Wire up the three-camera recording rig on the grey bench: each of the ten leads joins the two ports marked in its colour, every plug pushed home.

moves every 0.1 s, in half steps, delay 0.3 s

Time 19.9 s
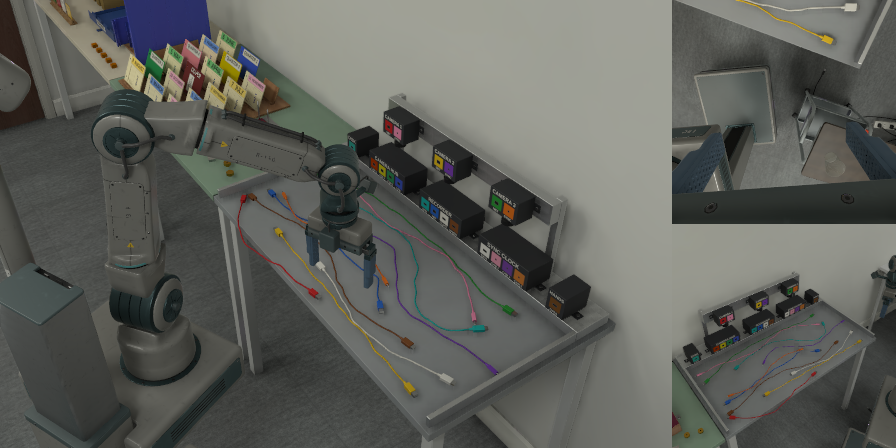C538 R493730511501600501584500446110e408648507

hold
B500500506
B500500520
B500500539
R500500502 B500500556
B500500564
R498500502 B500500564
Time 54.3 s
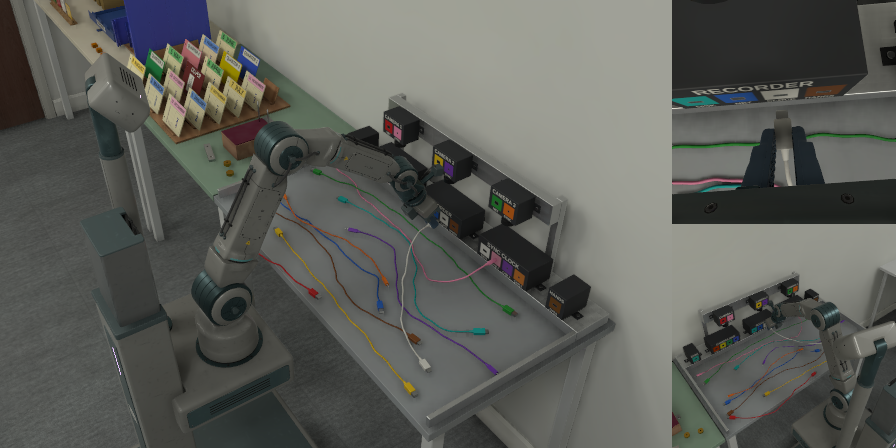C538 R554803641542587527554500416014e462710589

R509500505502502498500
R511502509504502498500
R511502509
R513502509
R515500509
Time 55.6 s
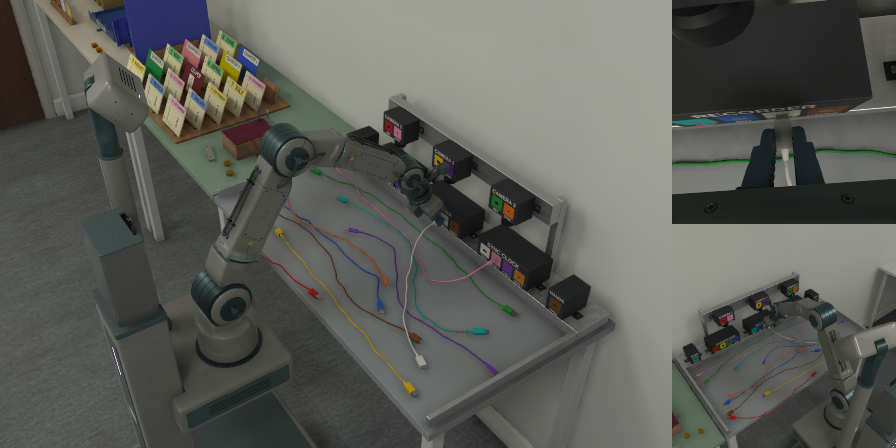C538 R558803644542586528554501416014e465713591

R521506514
R523506514
R517506512
R511504507
R502502502
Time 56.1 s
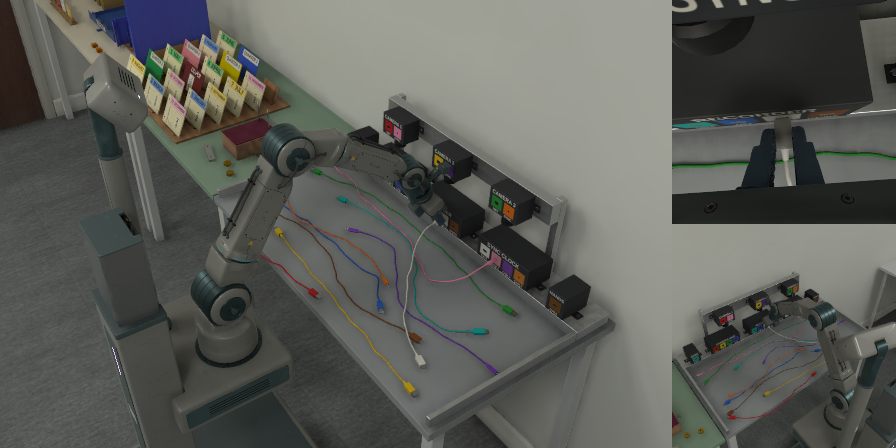C538 R559803645542587528554501416014e466713591

hold
R502500502
R502500502
hold
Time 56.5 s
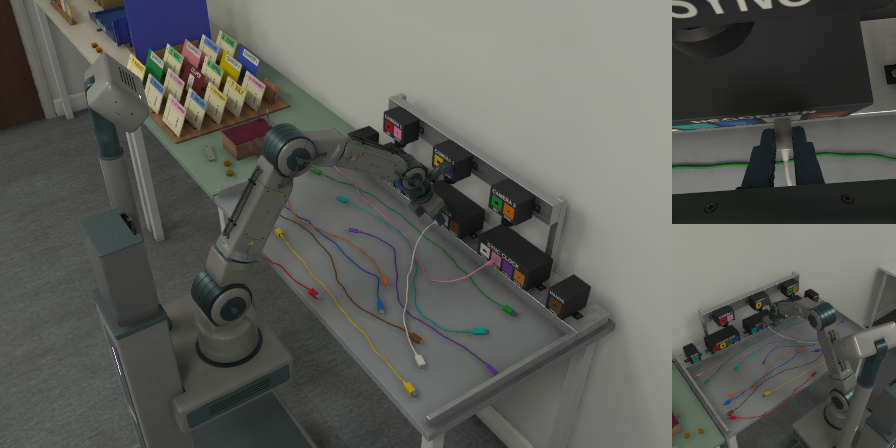C538 R559803645542586528554501416014e466713591

R502500502502500498510
hold
hold
hold
R500500498
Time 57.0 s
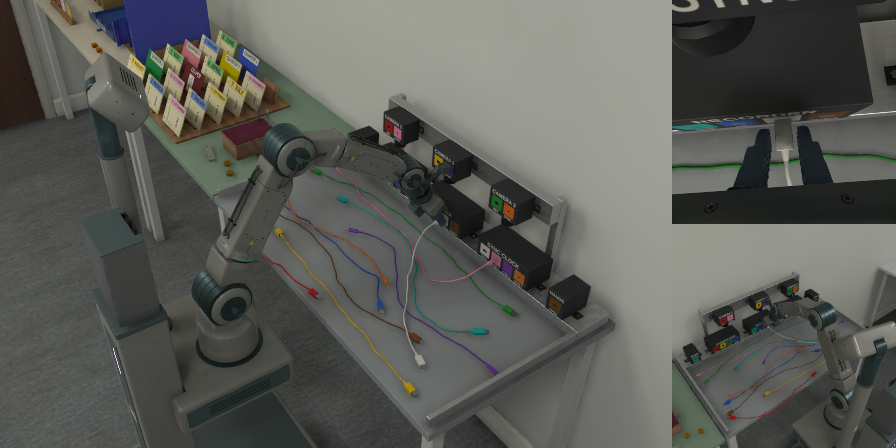C538 R559803645543586528554501416024e465713591

R498494496
R493486495
R485472491
R477460490500498500505
R469452493500492500500
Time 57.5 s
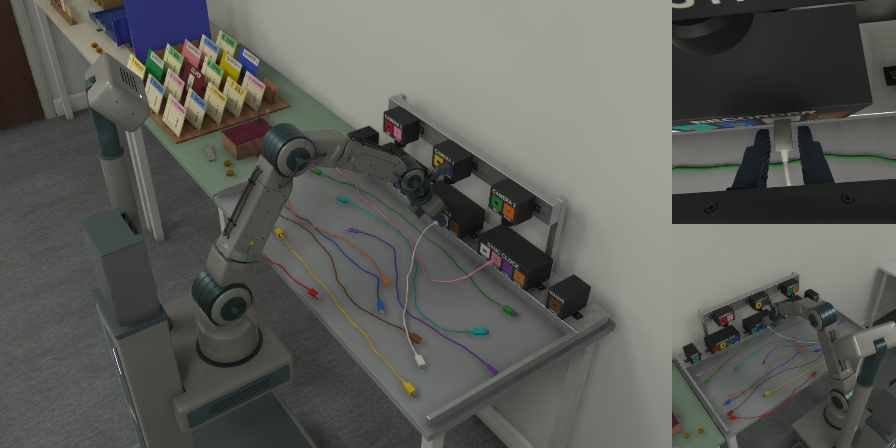C538 R559803645543585529554501416024e465713590

R464454498500486500500
R461464508500476502500
R460474518500468502500
R462484524498464500500
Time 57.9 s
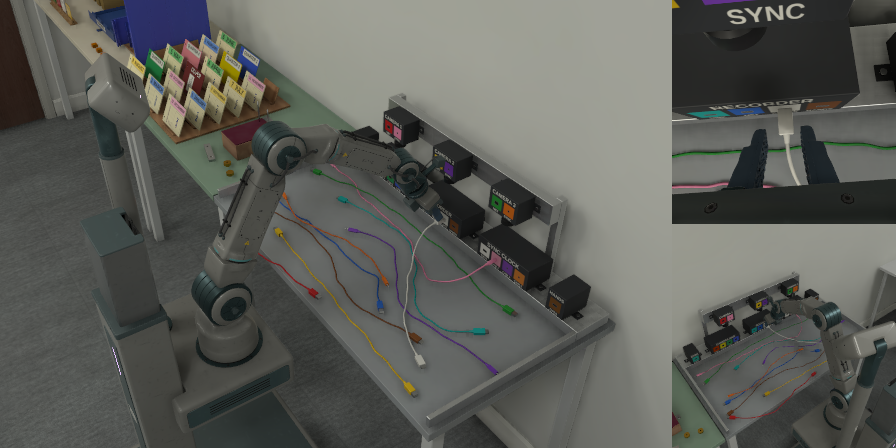C538 R555795643543585530556501417029e460709587

R463490528498462500500
R463492528500462502500
R465492528500462502500
R463494528500462500500
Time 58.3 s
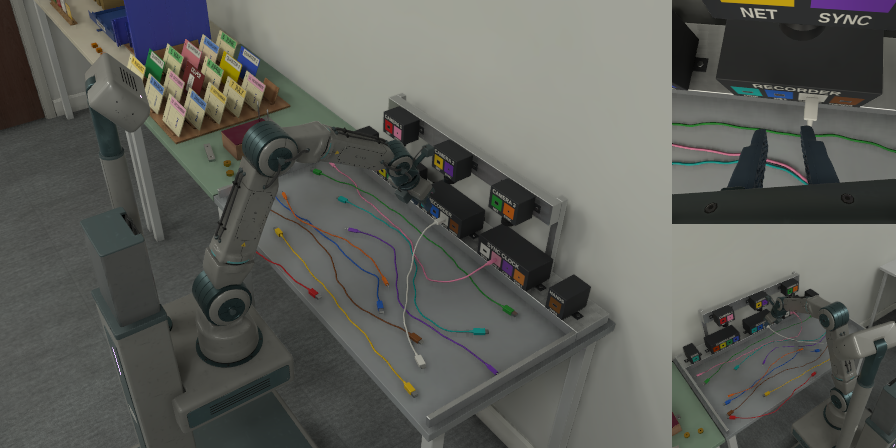C538 R546789646536586537571500430029e456706581

R463496530500462500500
R463498530500464502500e504502504
R465498532500464502500
R463500532500462500500
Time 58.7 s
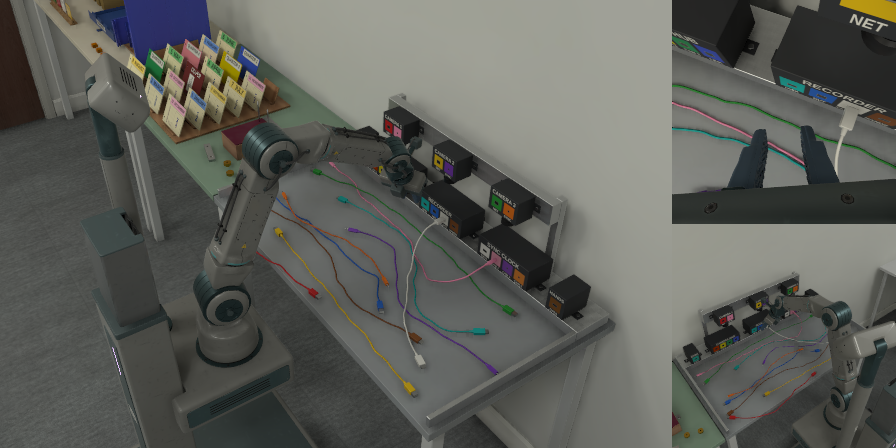C538 R539788652524586545588500452029e457706579

R465500530500462500500
R465502530500464500500
R465504532500464500500
R463504532500462502500
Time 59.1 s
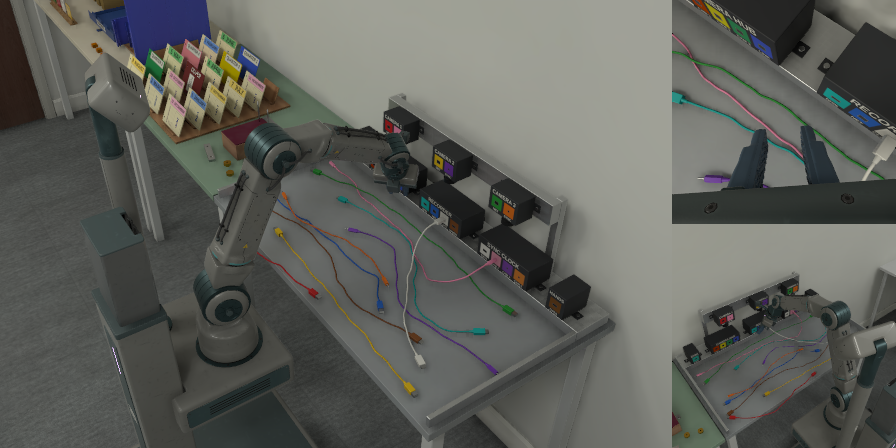C538 R532787657513586549596500474029e458706580

R465504530500462502500
R465506532500462500500
R465508532500462500500
R465510532500464500500
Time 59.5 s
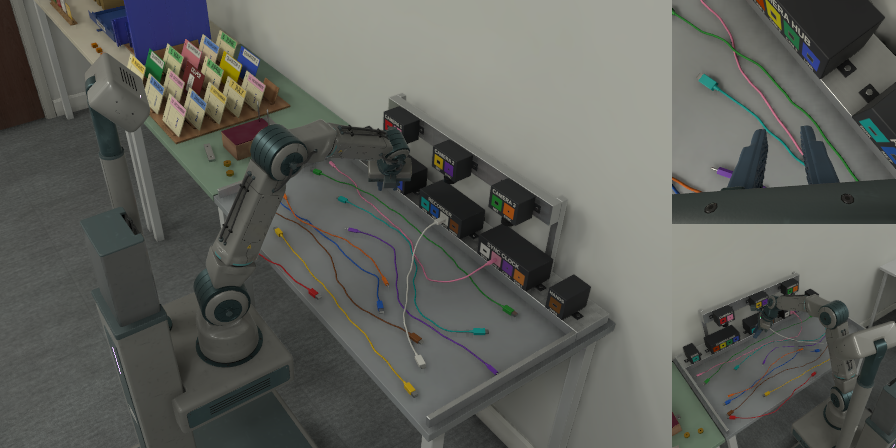C538 R523788664498586551600500504029e462708581

R465512530500464500500
R465514530500462500500
R467516529500462500500
R469518529500464500500
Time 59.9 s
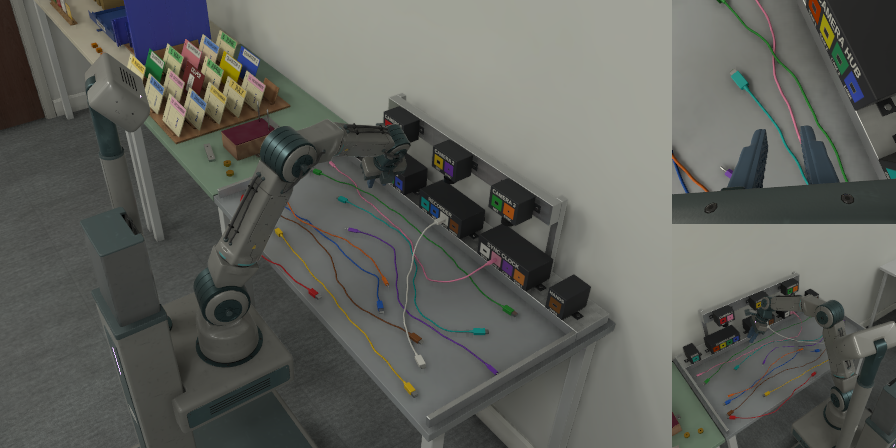C538 R516790671485586548595500530029e466711584

R469520529500464500500
R469524527500464500500
R470530525500464500500
R470534525500470500500
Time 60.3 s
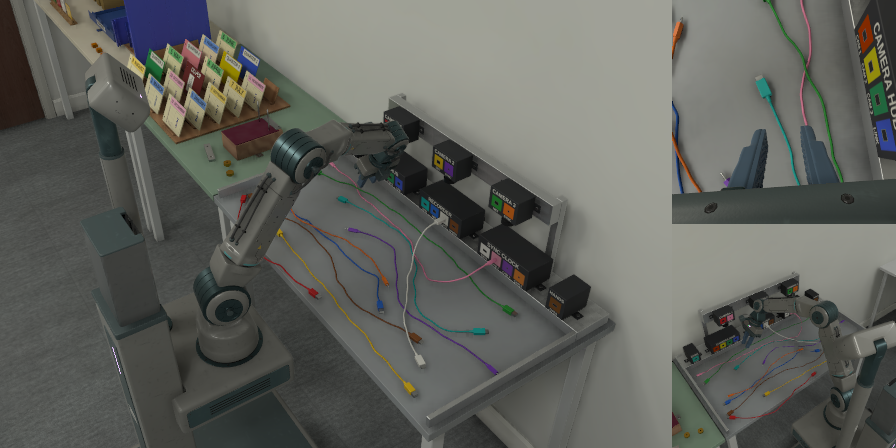C538 R510792676474587543586500552029e471715588

R474540523500476500500
R480538516500486500500
R487532511500494500500
R493518507
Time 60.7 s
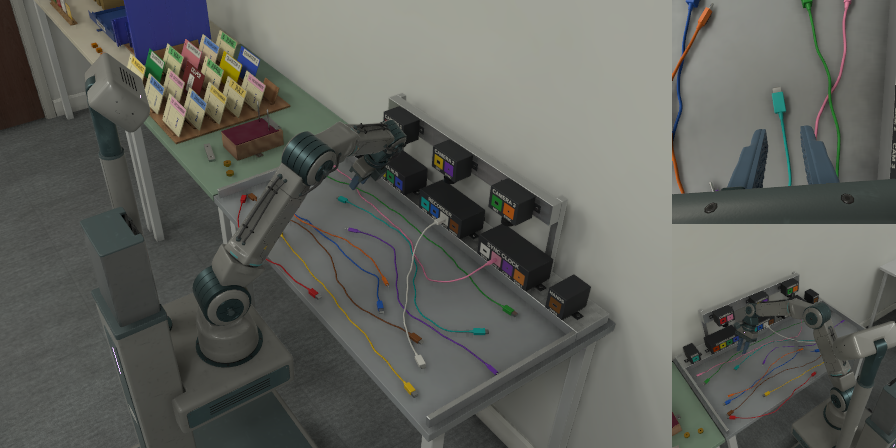C538 R503799682463587534568500574029e476721594

R498508502
hold
hold
hold
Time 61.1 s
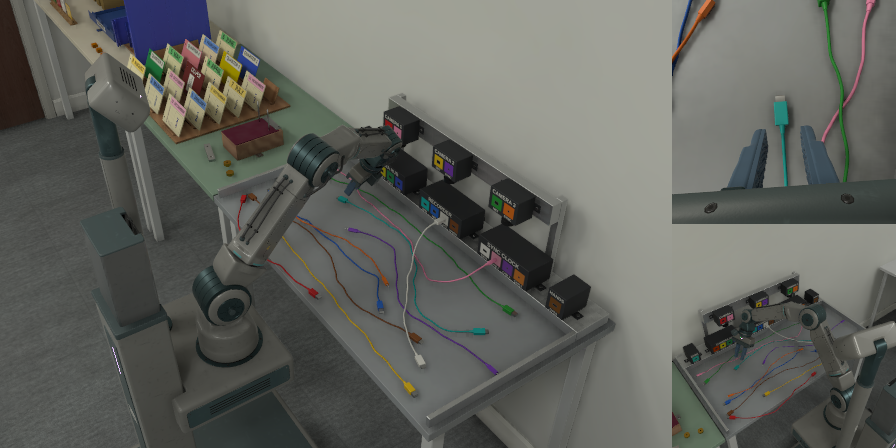C538 R500805685461587531563500578029e479724597

hold
hold
R502498498
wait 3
R494508505
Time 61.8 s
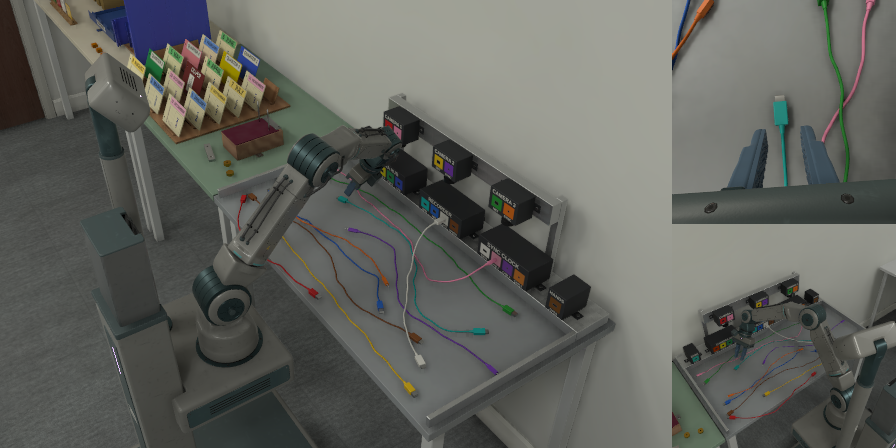C538 R500805685461587531563500578029e479724597

R487518507
R479530512
R475536515
R477538514500498500500
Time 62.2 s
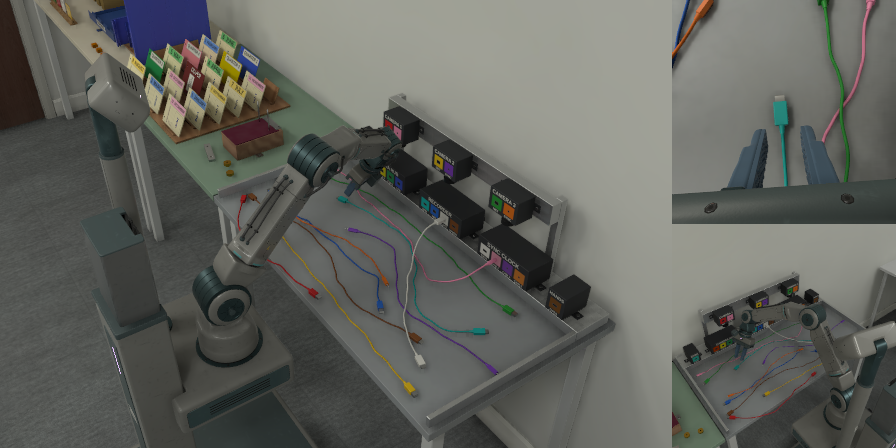C538 R499806685461587531563500578029e479724597

R483534512
R492524505
R496514502
R498506500
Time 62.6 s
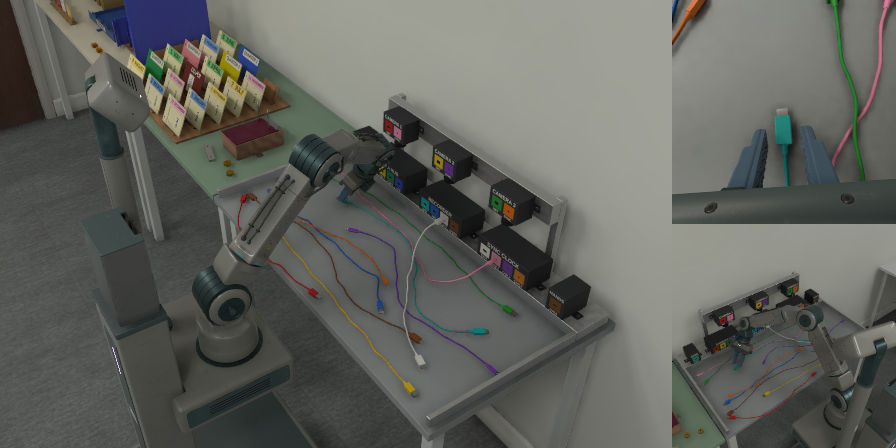C538 R495814688461587531562500578029e479726600

hold
hold
R500502500500500500471
hold
hold
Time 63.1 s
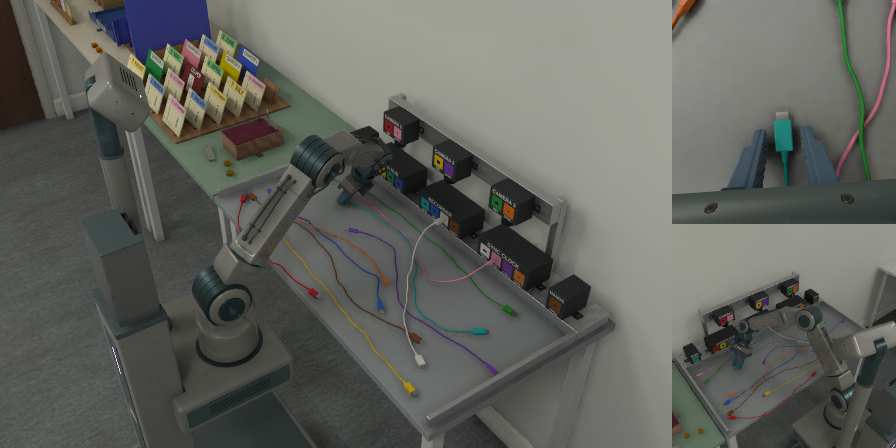C538 R494816689461587531562500578030e480727601

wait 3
R500494498
R502486498500502500500
R506468497500508500500
R507454493500516500500
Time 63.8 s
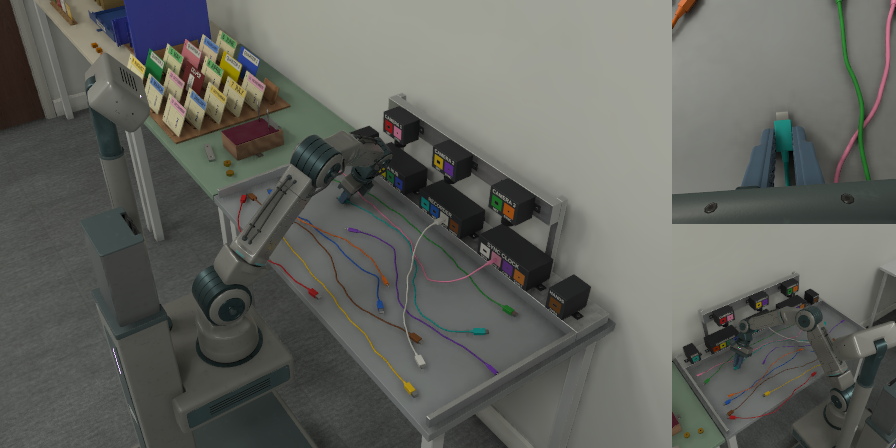C538 R494816689461587532562499578014e480727601

R511446491500524500500
R513448489500532500500
R517452486500536500500
R517454484500538500500
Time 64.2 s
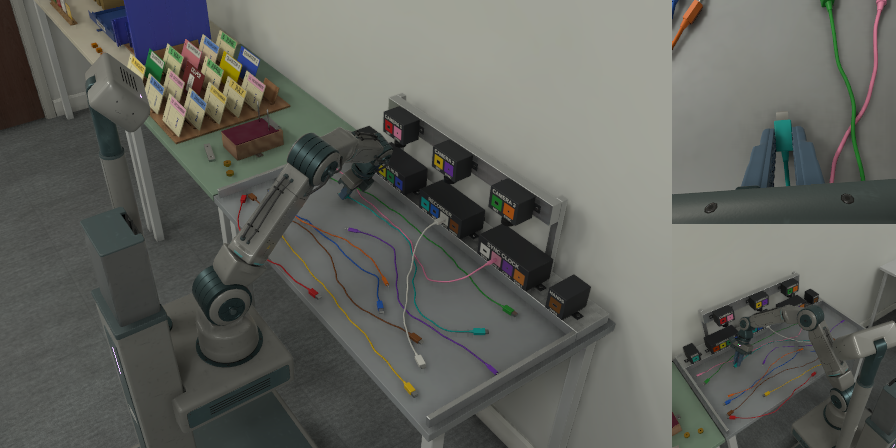C538 R495810688463587533567500575014e477724598

R520458482500538500500
R524462481500538500500
R526466479500538500500
R528468475498540498500
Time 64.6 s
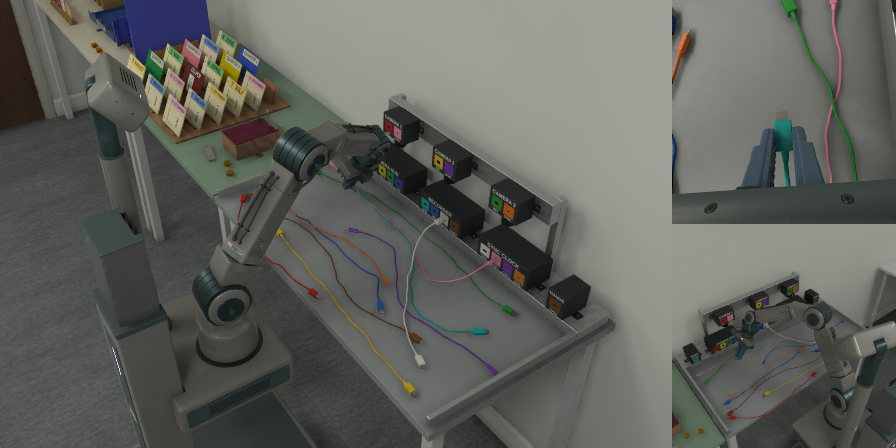C538 R498800685472587542583500556014e470716593

R530470475498538498500
R530474475500538498500
R531478473500538500500
R533480471500538500500
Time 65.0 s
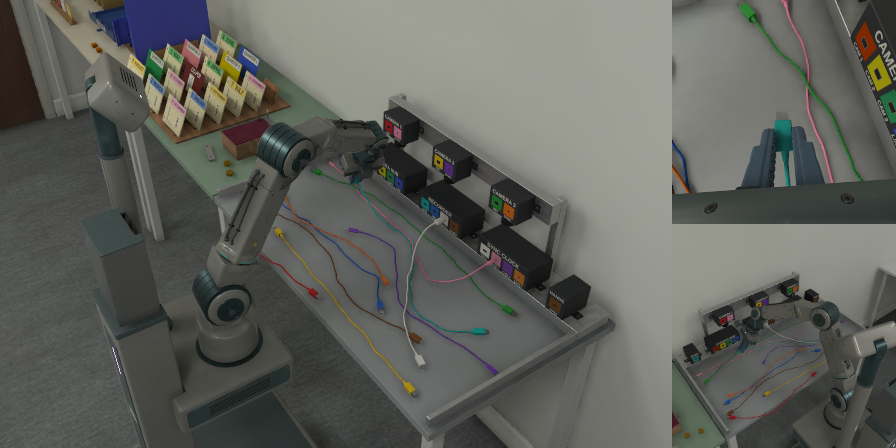C538 R503793681485587547595500531014e463710588

R537486470500538500500
R537490470500538498500
R537492470498538498500
R537494472498538498500
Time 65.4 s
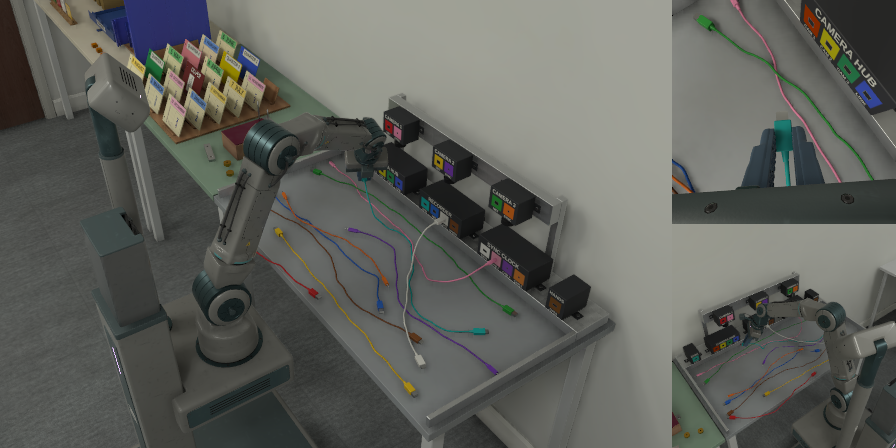C538 R510788675499587550600500504014e456707584

R539500472500540500500
R539502472500538500500
R539504470500538498500
R539508472500538498500
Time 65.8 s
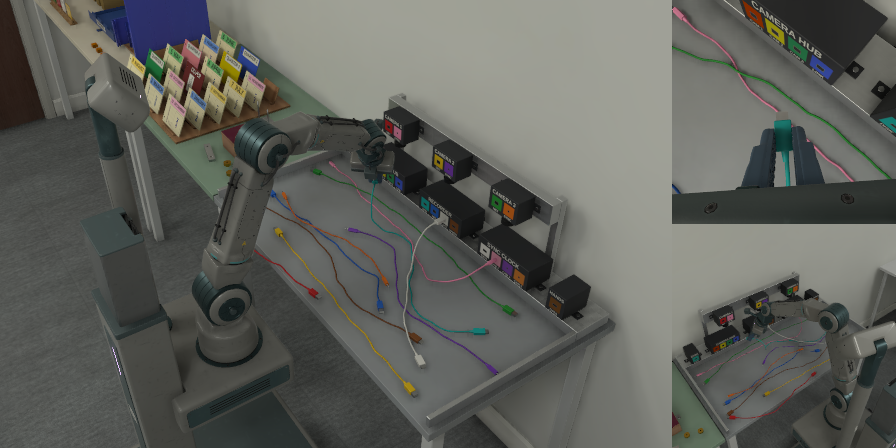C538 R517786669512587548597499476014e452705583

R540514474500540500500
R538518476498538500500
R538522480498538500500
R536522482500538498500
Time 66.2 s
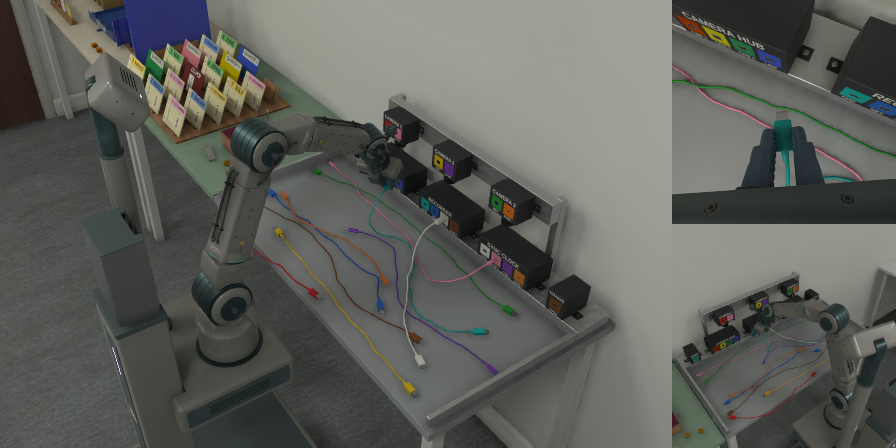C538 R526787664525587543587499450014e451704583

R537530484500538498500
R535536488498534498500
R532542495498524500500
R528542499500516500500
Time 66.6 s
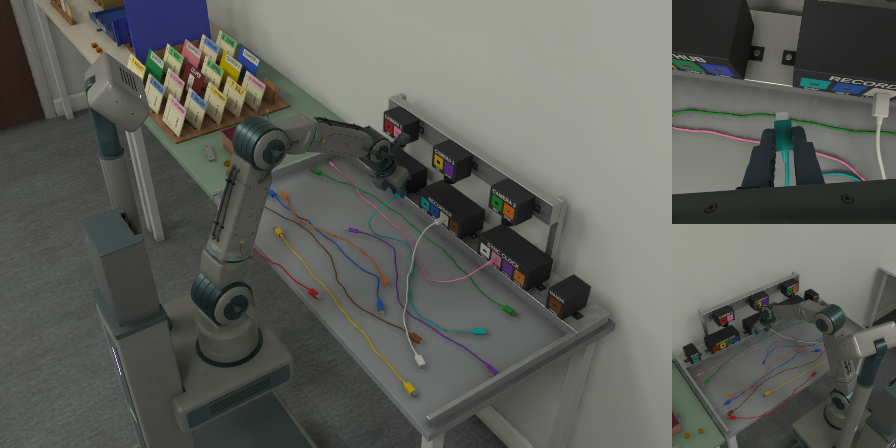C538 R534791659536587534570499428014e451706588

R522534502
R515522505
R508512503
hold
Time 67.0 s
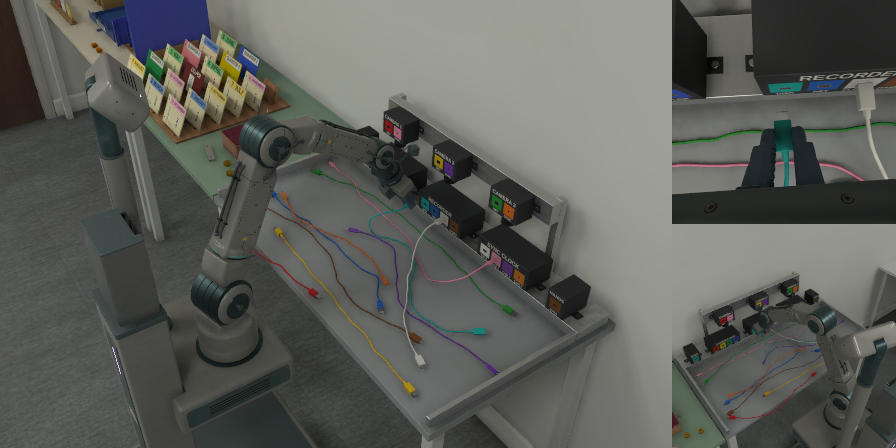C538 R541800658541587526555499417014e454709595

hold
hold
hold
hold
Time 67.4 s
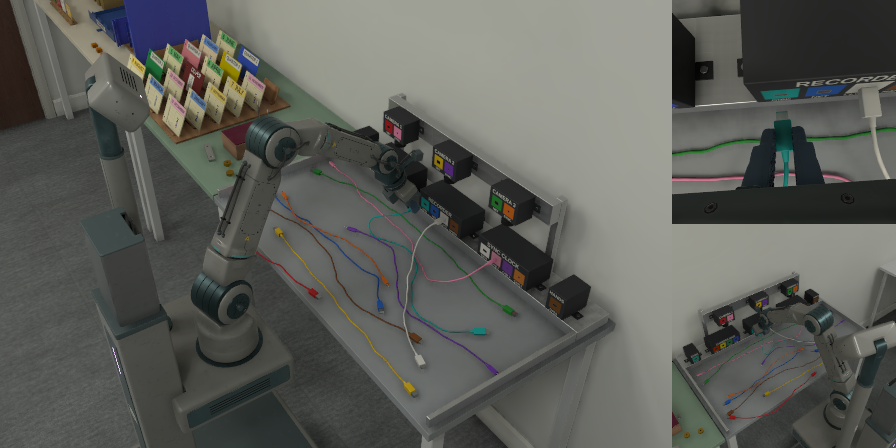C538 R543803659542587526554499416014e457711596

hold
hold
R504500502502502500500
R509500505
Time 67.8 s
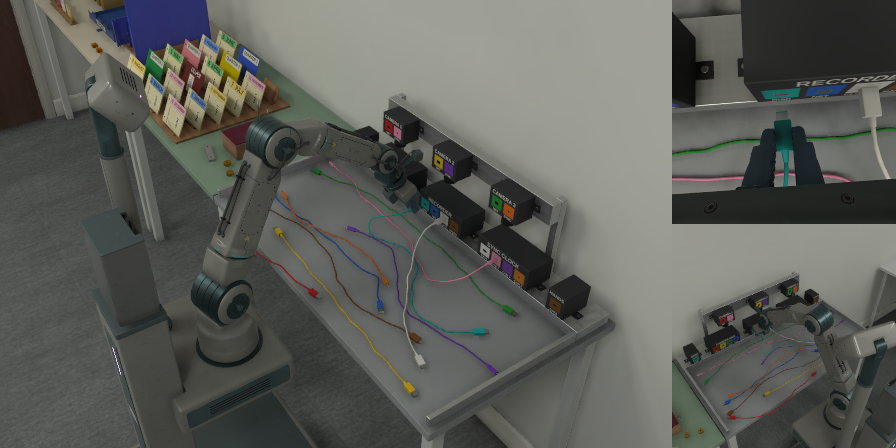C538 R543803659542587526555499416014e457711596

R513500507504502500500
R515500509
R517498508
R515500511
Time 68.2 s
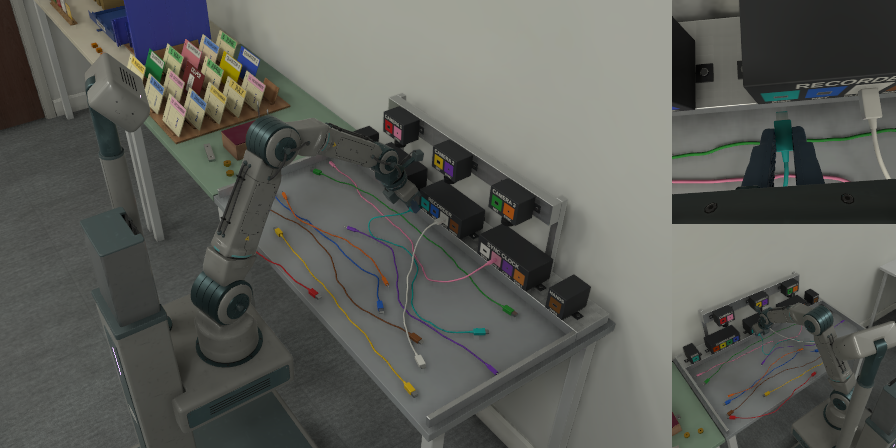C538 R543803659542587526554499416014e457711597

R515500509
R515500509
hold
R513500507
